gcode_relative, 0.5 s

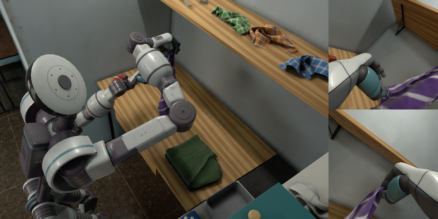R 765 158 1380, 57 -8 -82, 81 -12 57, 0, tips 21 51 152, 29 68 154, 6 67 154. L 715 271 1129, 84 -51 -19, -52 -85 -2, 34, tips 21 -31 153, 30 -85 155, 6 -85 155. Base. Camera 16 -878 2212, 40 58 -71, 84 -54 2

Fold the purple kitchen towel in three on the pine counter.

T1 G91 G1 X-0.1 Y0.7 Z1.2 A0.0 B0.0 C-4.4 S0.0
T2 G91 G1 X1.3 Y-19.0 Z-8.4 A-1.1 B-0.3 C13.0 S34.2
